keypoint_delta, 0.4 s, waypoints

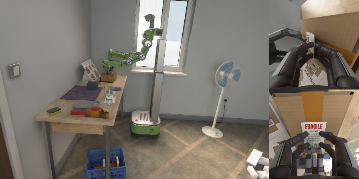R -331 507 2279, -1 97 -25, 100 -1 -8, 27, tips 18 -22 146, 18 21 147, -18 22 147, -18 -22 147. L -337 514 2215, 6 60 79, -5 80 -60, 0, tips 19 5 146, 18 -6 146, -18 -7 146, -18 4 146. Base. Camera 657, 2 33 95, 100 -6 0

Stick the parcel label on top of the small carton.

R500523497495500500504501499t500500500i500500500m500500500r500500500 L499497505501509491501511493t500489494i500521488m500513494r500489495 B500500500
